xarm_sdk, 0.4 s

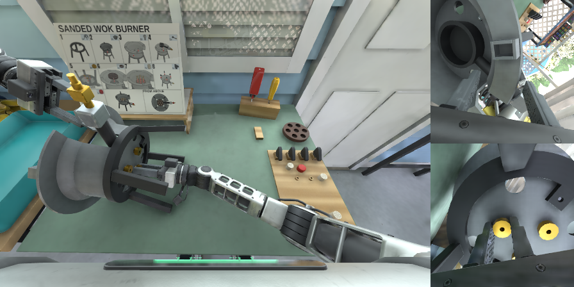R 334 240 84, 7 99 14, -74 -4 67, 23. L 398 331 265, -28 -84 -46, 34 -53 77, 63. Base. Head 0 52. Camera 115 0 497, 62 0 -79, 0 -100 0
right.set_servo_cartesian([334.1, 239.9, 83.7, 78.1, 46.8, 167.0])
right.set_gripper_position(181)
left.set_servo_cartesian([397.9, 331.0, 265.2, 120.7, 25.8, -3.7])
left.set_gripper_position(483)
base.move(0.0, 0.0, 0.0)
head.move(0.0, 52.0)

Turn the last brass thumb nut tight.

right.set_servo_cartesian([335.0, 240.1, 83.9, 82.0, 12.0, 173.3])
right.set_gripper_position(3)
left.set_servo_cartesian([397.9, 331.0, 265.0, 120.7, 25.8, -3.7])
head.move(0.1, 51.9)
